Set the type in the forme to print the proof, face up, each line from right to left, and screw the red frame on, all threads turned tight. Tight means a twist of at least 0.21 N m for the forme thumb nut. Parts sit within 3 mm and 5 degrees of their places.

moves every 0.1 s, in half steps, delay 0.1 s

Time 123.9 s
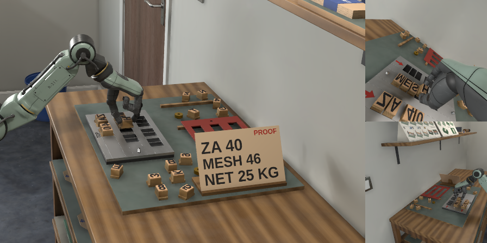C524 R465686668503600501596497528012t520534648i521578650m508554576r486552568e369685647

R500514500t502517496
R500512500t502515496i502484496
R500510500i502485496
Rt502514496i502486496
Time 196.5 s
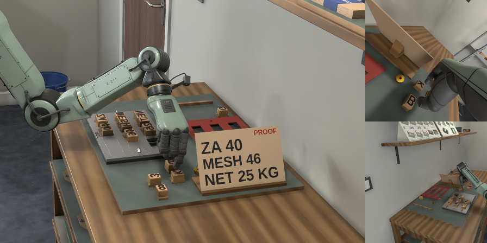C524 R500686606497600496537498407026t519525648i519588650m508553589r487548579e411670641

R511512490499508496500
R504508497498502498500
R502504498
hold
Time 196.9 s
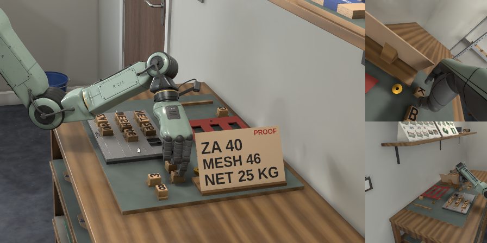C524 R504688603500600497528497404026t519525648i519588650m508553589r487548579e414668640

R500500500
hold
hold
hold
R498510500502500500500t500501500i500497499
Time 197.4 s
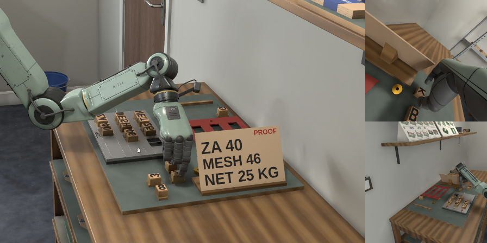C524 R504689603500600497528497404026t519525648i519588650m508553589r487548579e413669640

R498522500502500498500t500505501i500493500
R498524500t500508500i501491500
R500518500t500510500i501489500
R500512500t500505500i501495500
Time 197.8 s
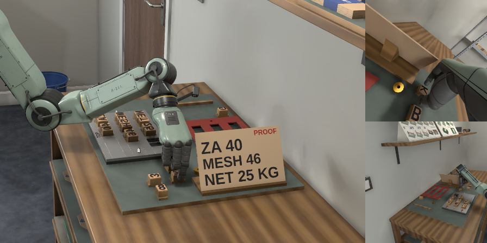C524 R504692603501600497528497404017t519531649i520580650m508553589r487548579e412670640

Rt500504500i500496500
Rt500503500
R500500500t501509497i502490497m500500499r500500499
Rt502518494i503481493m500500496r500500496
Rt502519494i504479493
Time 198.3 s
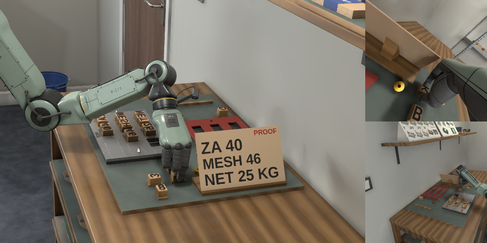C524 R504694603501600497528497404009t520536649i521575650m508553589r487548579e411670640

R500498500i503482494m500500496r500500496
R500484500t502519494i503482494m500500496r500500497
R500470500500498500500m500500496r500500497
R496464503500490500500t502517495i502483495m500500496r500501497
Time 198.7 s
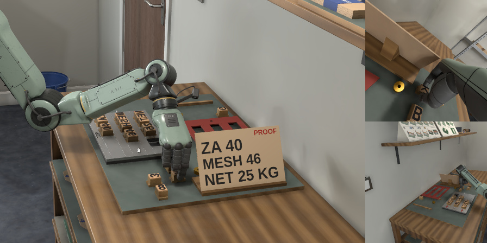C524 R504692603501600497528497404008t520536648i522574650m508553584r487548574e411670640

R491466505500478500500
R483480508500458500500t502516496i502484495m500500496r500501497
R479492511500442500500t502515496i502485495r500501497
R476500513500436500500t501513497i501487496m500500497r500501497
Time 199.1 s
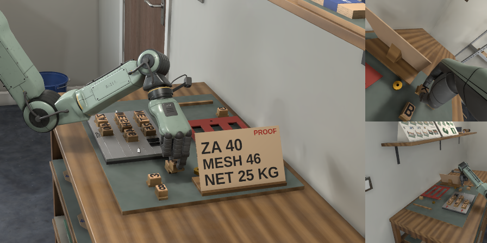C524 R502686604502600497545497411008t520536648i522574650m508553580r487549571e409671639

R476502513502434500500t501511497i501489496m500501498r500501498
R476502515502432500500t501510497i501490497r500502499
R476502513500432500500t501509497i501492497
R476502513500432500500t501510497i501491497
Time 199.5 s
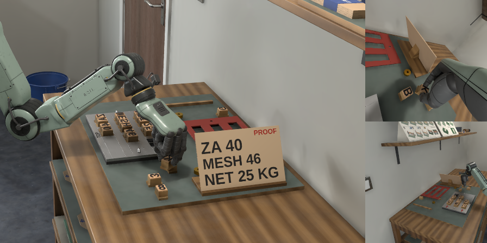C524 R497686607502600499583497444009t519536648i521574650m508554576r487551568e398677636

R476504513502432500500t502512497i502489497
R476502513502432500500t502516496i502485495
R476504513502432500500t502518495i503483494
R476504513502432500500
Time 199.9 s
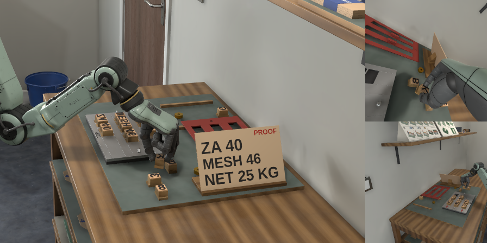C524 R491686610503600499600497493009t520536648i521574650m508554576r487552568e392678632

R478504513502436500500i503483495
R481514511502448502500
R487526508502460502500
R492528503502478502500t502516496i502484495
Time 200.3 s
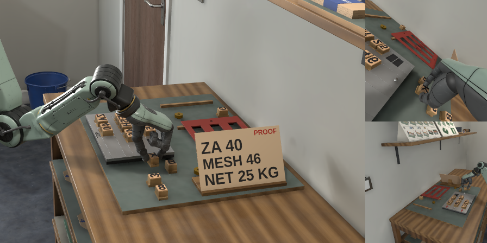C524 R487688613504600501592496539008t520537648i522574650m508554576r487552568e393677628

R496524503t502515496i502485495
R498516500t502513497i502486496
R500506500500500500500t502512497i502488496
Rt502511497
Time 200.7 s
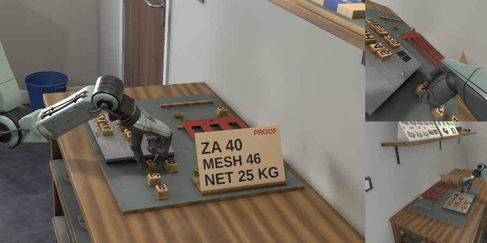C524 R485693614503600502588496548009t520536648i521574650m508554576r487552568e392678628

Ri501489497
Rt501511497i501490497
Rt501512497i501489497
hold
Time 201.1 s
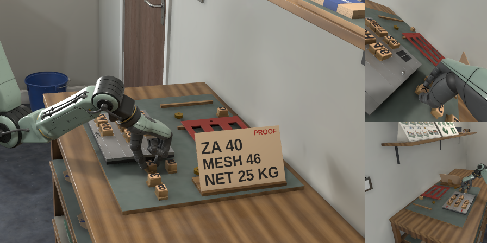C524 R486693614503600502588496548009t520536648i521574650m508554576r487552568e392678628

hold
R500502500t501506499i501494499
Rt500499500i500499500
Ri500500499
Rt500499500i500500499
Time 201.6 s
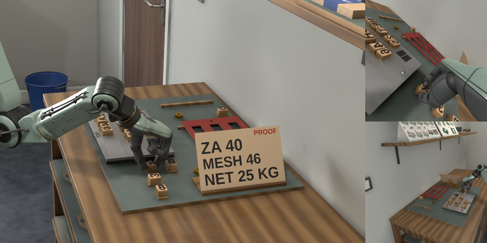C524 R486694614503600502588496548010t520536649i521575650m508554576r487552568e392678628

R500498500i500501500
Rt500499500i500501500
R500496500t500495500i499505500m500500501r500500501
R500494500t500492500i499509500m500501504r500498505
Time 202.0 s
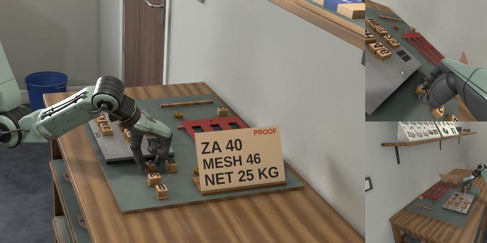C524 R486693614503600502588496548012t520534649i521576650m508554576r487552568e392678628

R500486500t500490500i499512500m500499508r500497508
R500476500500502500500t500492500i499509500m500499505r500497508
R500474500500512500500m500499507r500499506
R500482500500528500500t500498500i500502500m500499506r500500504
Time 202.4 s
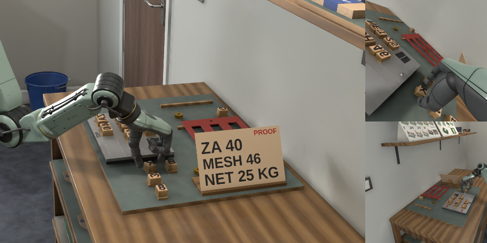C524 R486690614503600502588496547028t520524649i520588650m508553583r487549575e393677627

R498490502500544500500
R498496502500558500500
R498500502500564502500m500500501
R500500502500566500500
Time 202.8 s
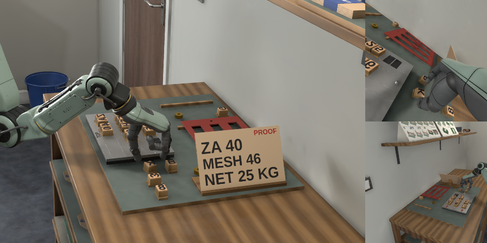C524 R485688614503600501598496517030t519522649i520590650m508552588r487549579e389679631

R500500500498568500500m500500501
R498500500498568500500
R500500502498566500500
R500500502498566500500
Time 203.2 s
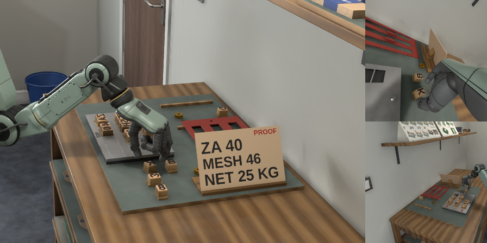C524 R485688614503600500594497466030t519522649i520590650m508552589r487549579e386681637

R500500500500566500500
R500500500500564502500
R500502502498554502500
R500502502498542502500
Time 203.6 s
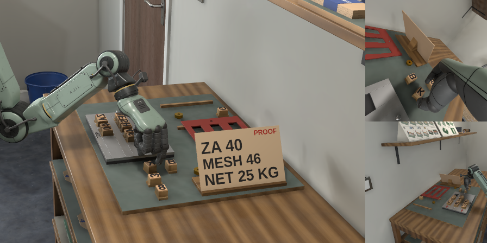C524 R485687614503600499566497425030t519522649i520590650m508552589r487549579e390680642

R500502500500526502500
R500504500500514500500
R500504500500506500500
hold
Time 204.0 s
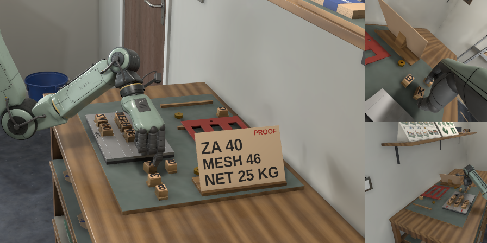C524 R485688614502600498548497412030t519522649i520590650m508552589r487549579e393679643

hold
hold
hold
R502512500t500504500i500497500
R502522500498500502500t500507500i500493500
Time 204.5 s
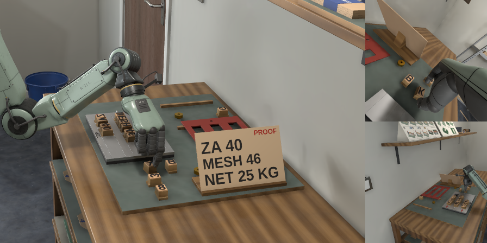C524 R485689614502600498547497412030t519522649i520590650m508552589r487549579e394679643

R500524500t500510500i501490500
R500518502t500507500
R500512500t501507499i501492499m500500499r500500499
Rt500499500i500499500m500501500r500499501
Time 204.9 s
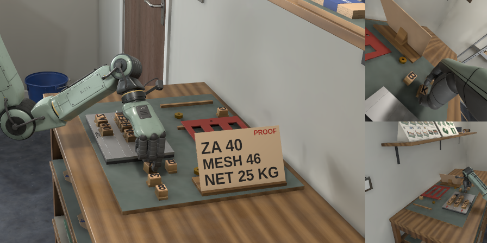C524 R485693614501600497547497412016t520532649i521580650m508552589r487549579e392679644

Rt500499500
Rt500511497i501489497m500500499r500500499
Rt502524493i504476492m500500496r500500496
Rt503529490i505472489
R500498500t503527492i504474491m500500496r500500496
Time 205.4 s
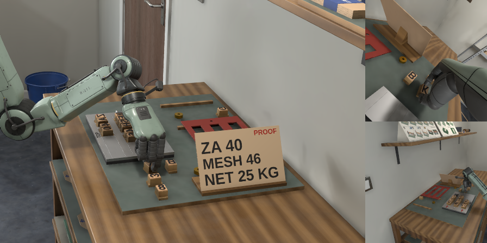C524 R485694614501600497547497412012t520534648i521577649m508553588r487548578e392679643

R500488500t503526492i503475491m500500496r500500497
R500474502t503525492m500500496r500500497
R501460506500496500500t503523493i504478493m500500496r500501497
R500454512500488500500t502520494i503480494m500500496r500501497
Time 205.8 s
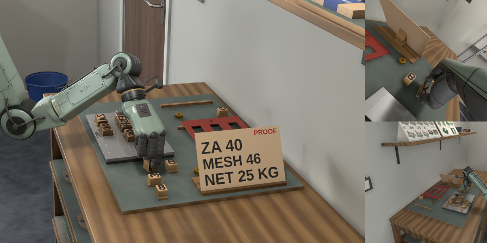C524 R485691614501600497547497412012t520534648i521577649m508553582r487548574e393679643

R500464530500470500500t502518495i502482495r500501497
R500480546500454500500t502516496i502484495m500500497r500501497
R500490557500444500500t502515496i502485495m500501497
R501492563502438500500t502513497i502487496r500501498
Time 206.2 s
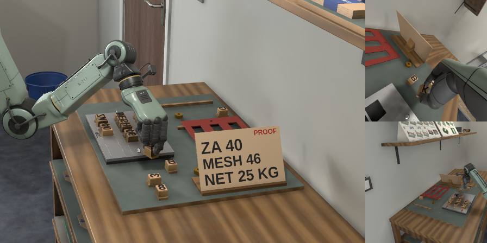C524 R486683620502600497565497424012t520534648i521577650m508553578r487550570e393679644

R501494564502434500500t502513497i502488497r500502499
R501496564502434500500
R501496564502436500500r500501499
R501496564502436500500
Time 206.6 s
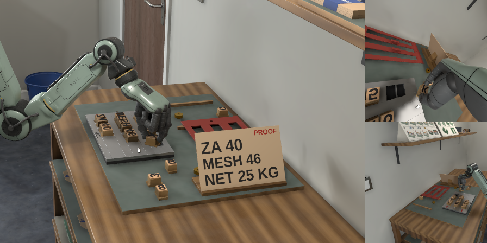C524 R486682634502600498593497463013t520534648i521578650m508554576r487552568e389680644

R502494560502438500500
R502496556502442500500t501512497
R500500546502452500500t501511497i502488497
R501504536502464500500
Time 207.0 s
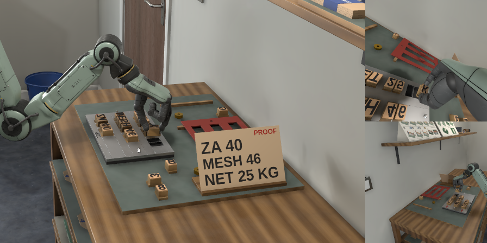C524 R486681648503600499600497509013t520534648i521578650m508554576r487552567e390680644

R501508522502478502500
R499510510502488502500
R501508504
Rt501513497i501487496
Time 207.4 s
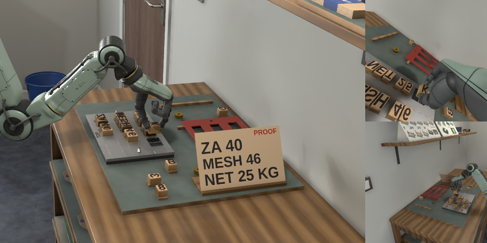C524 R486682653503600500596497528013t520534648i521577650m508554576r487552567e390680643

R500502500502500500500
hold
hold
Rt501514496
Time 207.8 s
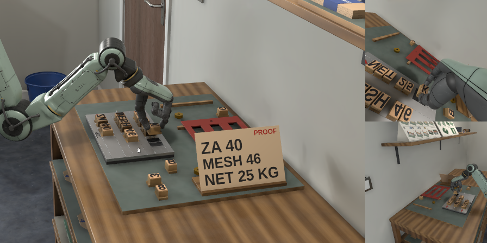C524 R486683653503600501596497528013t520533648i521577650m508554576r487552567e390680643

Ri502487496
hold
hold
R500508500t502516496i503485496
R498516500500498500500
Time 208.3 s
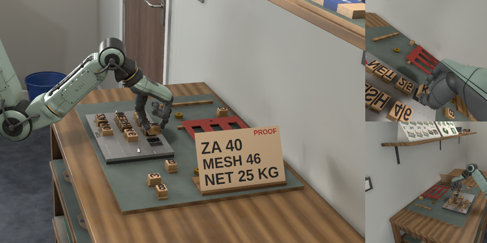C524 R486683653503600501596497528013t520534648i521577649m508554576r487552567e390680643

R498522500i502484495
R500522500
R500520500
R500514500
